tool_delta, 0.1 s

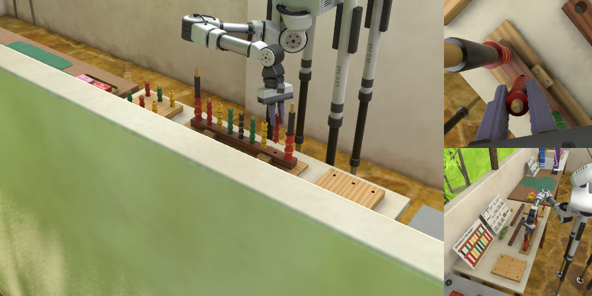R 185 967 1569, 11 96 -25, -92 1 -40, 20. Base. Camera 1139, 0 57 82, 100 0 0

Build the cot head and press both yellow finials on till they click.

R498500509500500500481 B500500500
